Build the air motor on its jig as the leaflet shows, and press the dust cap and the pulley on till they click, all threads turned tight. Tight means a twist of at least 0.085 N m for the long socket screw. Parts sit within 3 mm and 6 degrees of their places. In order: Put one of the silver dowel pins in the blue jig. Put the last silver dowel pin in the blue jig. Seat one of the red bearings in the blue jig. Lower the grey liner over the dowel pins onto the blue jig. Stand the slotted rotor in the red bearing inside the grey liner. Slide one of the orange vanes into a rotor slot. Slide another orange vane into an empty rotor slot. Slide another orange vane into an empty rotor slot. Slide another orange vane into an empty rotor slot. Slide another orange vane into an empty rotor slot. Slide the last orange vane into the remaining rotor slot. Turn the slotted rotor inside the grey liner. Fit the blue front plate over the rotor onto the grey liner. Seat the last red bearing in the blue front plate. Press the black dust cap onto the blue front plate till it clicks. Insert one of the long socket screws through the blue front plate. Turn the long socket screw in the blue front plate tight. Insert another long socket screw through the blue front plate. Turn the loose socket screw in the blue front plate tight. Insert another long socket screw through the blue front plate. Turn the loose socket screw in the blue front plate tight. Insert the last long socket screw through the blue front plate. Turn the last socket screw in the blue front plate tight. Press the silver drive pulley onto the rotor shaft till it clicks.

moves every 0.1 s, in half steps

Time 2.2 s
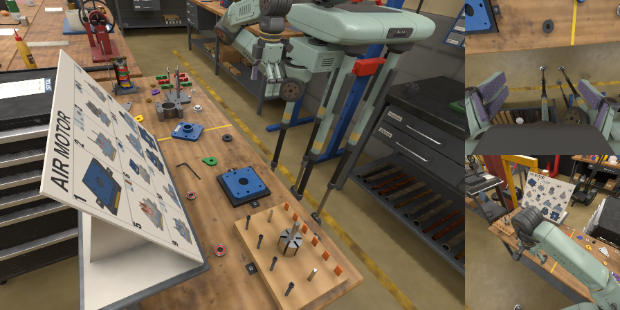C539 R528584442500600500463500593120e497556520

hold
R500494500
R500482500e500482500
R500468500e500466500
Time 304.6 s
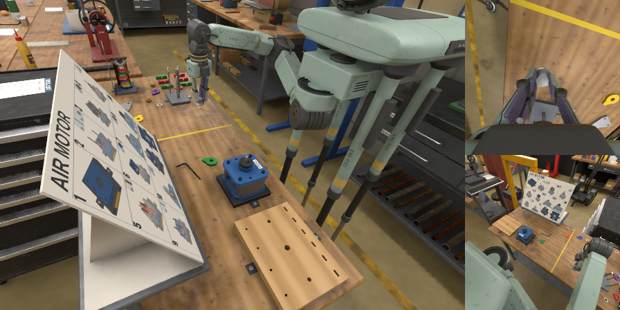C539 R472613477500600501425500434021e552573515

R544470394
R545474393
R546474395e482474486
R546472395
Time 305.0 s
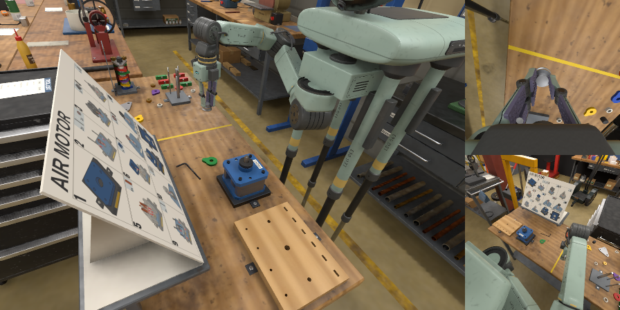C539 R481608455500600501425500434021e550566512

R544474394e466478482
R544474390e449490480
R544474394e438496476
R544472394e430494470
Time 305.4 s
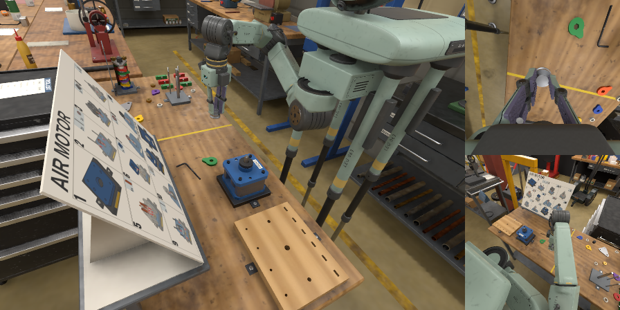C539 R491602433500600501425500434021e541563507

R545472393e418496462
R545474393e415494451
R546474391e409494441
R544474394e409494432
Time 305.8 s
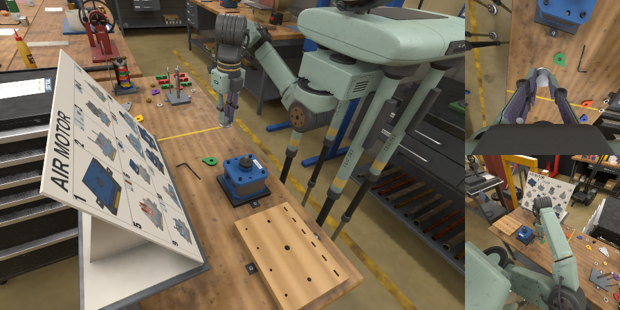C539 R500596411500600501425500434021e523560497

R544474394e416484422
R544474394e441462419
R546472395e456448411
R543474396e451464404
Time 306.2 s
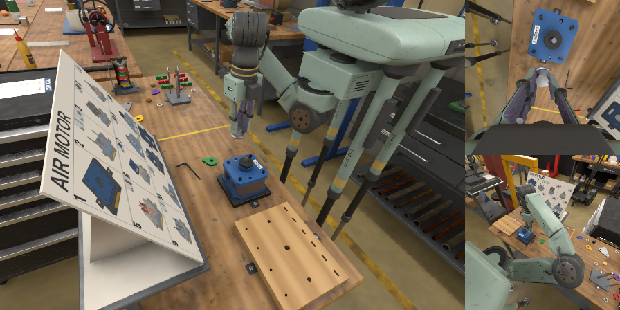C539 R509591390500600501425501434021e510553479

R539480403e454476406
R529504427e457500428
R518528457497500501500e461522457
R508536481e471528482
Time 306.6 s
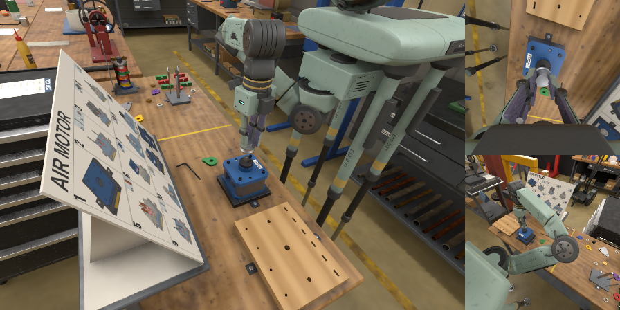C539 R515593377500600500425500433021e501552464

R501526494
R501512498
R500504500
hold
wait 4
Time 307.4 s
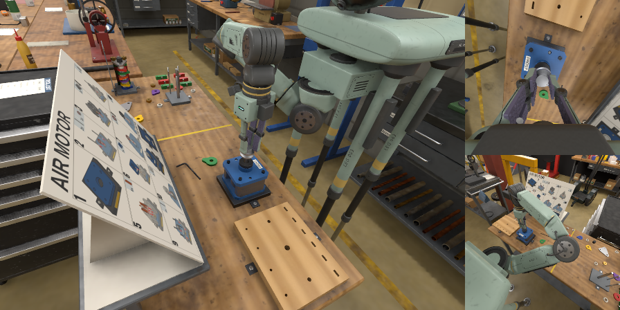C539 R515595376500600500425500434021e499554463

R500506500
R501512498
R501516498501500498500
R500514500
